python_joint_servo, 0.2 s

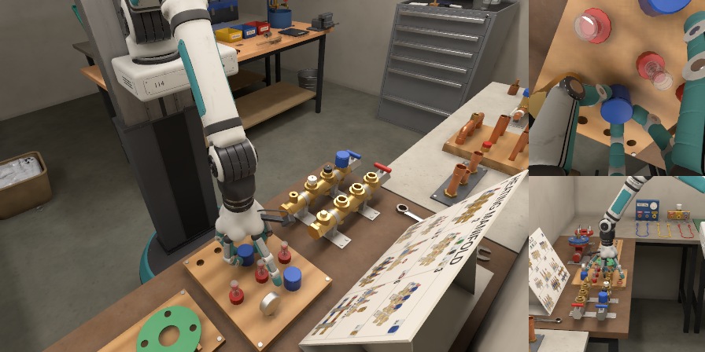R joints 11 54 94 0 32 95, 607 -104 32, 0 0 -100, -27 -96 0, 32, tips 0 -23 145, 101 -33 138, 14 19 145, -14 20 146, -101 -33 138. Torso joints 785. Base. Camera 997 -326 585, -64 47 -61, 62 78 -5
arm.servo_j([0.190, 0.942, 1.641, 0.002, 0.558, 1.656])
arm.gripper.move(0.032)
arm.move_thumb(0.000, -0.023, 0.145)
arm.move_index(0.101, -0.033, 0.138)
arm.move_middle(0.014, 0.019, 0.145)
arm.move_ring(-0.014, 0.020, 0.146)
arm.move_little(-0.101, -0.033, 0.138)
torso.move(0.785)
base.move(0.000, 0.000, 0.000)

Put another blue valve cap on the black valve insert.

arm.servo_j([0.190, 0.942, 1.641, 0.003, 0.558, 1.655])
arm.gripper.move(0.017)
arm.move_thumb(0.000, 0.003, 0.129)
arm.move_index(0.094, -0.031, 0.142)
arm.move_middle(0.000, 0.000, 0.132)
arm.move_ring(0.001, 0.000, 0.132)
arm.move_little(-0.095, -0.031, 0.142)
